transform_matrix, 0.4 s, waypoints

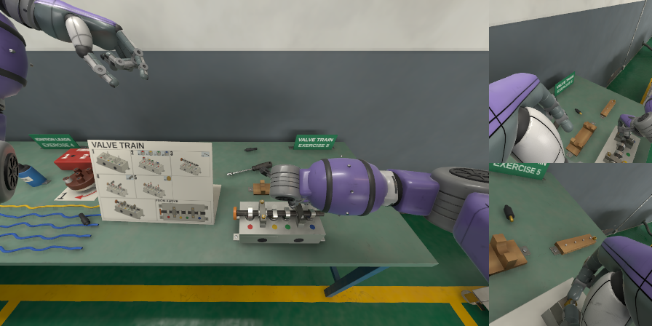R 427 -183 108, 3 -4 -100, 50 -87 5, 1, tips 17 35 106, 19 56 108, 6 45 62, -10 43 56. L 461 223 489, -40 -49 -77, -77 64 0, 25, tips 15 -19 125, 15 -75 125, 6 -43 74, -10 -40 66. Base. Head 0 42. Camera 116 -1 575, 74 0 -67, 0 -100 0
right matrix: 0.866 0.499 0.032 0.427 0.500 -0.865 -0.040 -0.183 0.008 0.051 -0.999 0.108; gripper: 0.001; thumb: 0.017 0.035 0.106; index: 0.019 0.056 0.108; middle: 0.006 0.045 0.062; ring: -0.010 0.043 0.056
left matrix: -0.496 -0.769 -0.404 0.461 -0.595 0.640 -0.486 0.223 0.632 0.000 -0.775 0.489; gripper: 0.025; thumb: 0.015 -0.019 0.125; index: 0.015 -0.075 0.125; middle: 0.006 -0.043 0.074; ring: -0.010 -0.040 0.066
base: 0.000 0.000 0.000
head: -0.001 0.739

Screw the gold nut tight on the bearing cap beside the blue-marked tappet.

right matrix: 0.812 0.583 0.027 0.427 0.583 -0.811 -0.037 -0.182 0.001 0.046 -0.999 0.109; gripper: 0.002; thumb: 0.017 0.034 0.106; index: 0.019 0.057 0.108; middle: 0.006 0.044 0.063
left matrix: -0.495 -0.769 -0.405 0.461 -0.595 0.640 -0.486 0.224 0.633 0.000 -0.774 0.488; middle: 0.006 -0.043 0.075
head: -0.002 0.738
